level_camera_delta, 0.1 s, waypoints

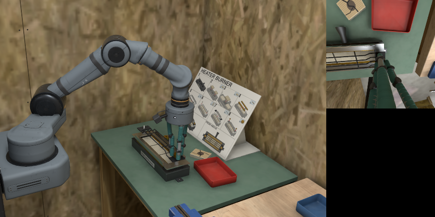R 76 723 1237, 0 100 0, 94 0 -35, 24. Base. Camera 826, 1 40 92, 100 -3 0

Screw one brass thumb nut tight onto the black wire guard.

R501499501501612500491 B500500500
